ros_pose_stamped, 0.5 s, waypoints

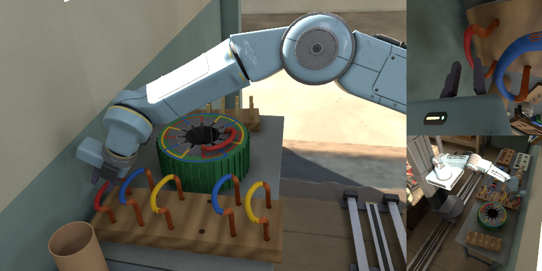R 832 -29 103, 46 1 -89, -89 -2 -46, 25. Base. Camera 475 436 561, 24 -80 -55, -97 -23 -8
pose: {position: {x: 0.8319, y: -0.0287, z: 0.1031}, orientation: {x: -0.694, y: 0.679, z: -0.167, w: 0.170}}
gripper: {position: 0.0250}
base: {forward: 0.0000, left: 0.0000, turn_left: 0.000}

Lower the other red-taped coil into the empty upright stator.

pose: {position: {x: 0.8465, y: -0.0286, z: 0.0831}, orientation: {x: -0.695, y: 0.680, z: -0.166, w: 0.167}}
base: {forward: 0.0000, left: 0.0002, turn_left: 0.000}
